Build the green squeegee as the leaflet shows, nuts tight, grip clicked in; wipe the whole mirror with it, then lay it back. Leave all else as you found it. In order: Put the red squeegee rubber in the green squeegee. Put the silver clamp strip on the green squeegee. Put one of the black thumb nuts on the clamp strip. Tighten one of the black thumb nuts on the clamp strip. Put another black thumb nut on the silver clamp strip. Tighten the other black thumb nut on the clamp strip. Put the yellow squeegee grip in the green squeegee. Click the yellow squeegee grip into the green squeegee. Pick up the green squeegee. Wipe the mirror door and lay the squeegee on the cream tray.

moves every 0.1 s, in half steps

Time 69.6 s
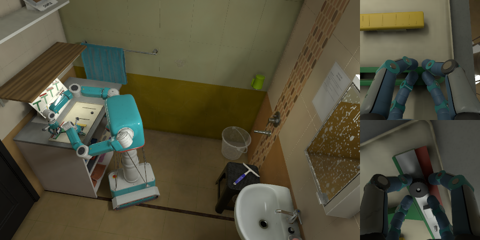C543 R255879596499600500470500595035t500476623i525500623m500525623r476500623e295806651 L304878604509582557579460546012t500513623i513500623m500487623r487500623e347846515

R498504496501396498500
R498504496500398500500 Lm500498501
R500504497500398500500e498506520
R498502499501396498500
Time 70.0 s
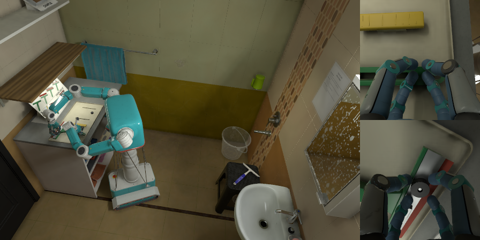C543 R255879596500600499408500539035t500476623i525500623m500525623r476500623e295808652 L304878604509582557579460546012t500513623i513500623m500487623r487500623e347846515

R500502497500396500500
R500504497500396500500
R498504499502404501500
R500504497501440498500
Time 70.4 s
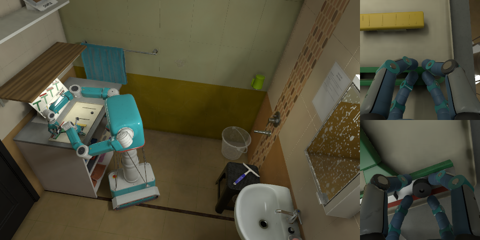C543 R255879596500600500405500468035t500476623i525500623m500525623r476500623e294809652 L304878604509582557579460546012t500513623i513500623m500487623r487500623e347845515

R500504497501478498500
hold
Rt500504500i495500500m500496500r504500500
Rt500510500i494500500m500490500r510500500
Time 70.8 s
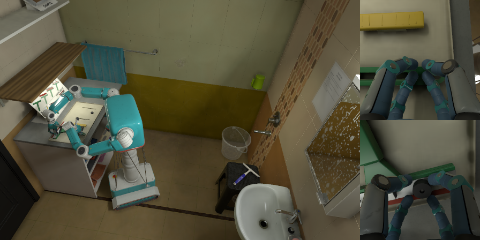C543 R255879595501600500407500464032t500478623i523500623m500523623r477500623e294810652 L304878604509582557579460546012t500513623i513500623m500487623r487500623e347845515

Rt500504500m500495500r505500500
Rt500505500m500495500r505500500
Rt500505498i491500497m500492497r507500497
Rt500516492i476500487m500477487r522500488
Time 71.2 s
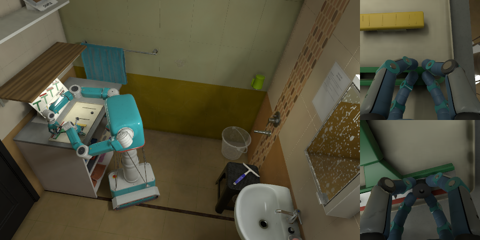C543 R255879595501600500407500465022t500483623i520500624m500518623r485500622e294810652 L304878604509582557579460546012t500513623i513500623m500487623r487500623e347845515

R498504499500508500500t500523484i465500475m500466475r531500476
R498502499500544500500t500523484m500466475
R498502499500582500500t500517489i473500483m500474483r522500485
R498500496500600500500t500516491i475500485m500475485r520500487 Lm500497501
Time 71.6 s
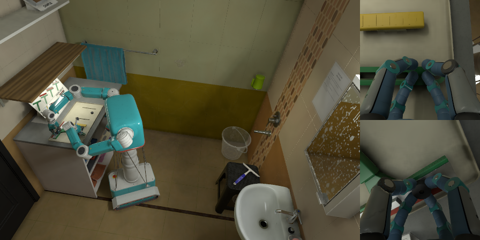C543 R255879596501600500400501505019t500484622i519500622m500517622r486500621e294809652 L304878604509582557579460546012t500513623i513500623m500487623r487500623e347845515

R498500496500602500500t500518489i472500482m500472482r523500484e500488514 Lr493500502
R498502496499604502500t500521486i468500478m500468477r528500480
R497502498499606502500t500524484i465500474m500466474r531500476
R497500498500604500500t500525482i464500472m500464471r532500474 Lm500497501
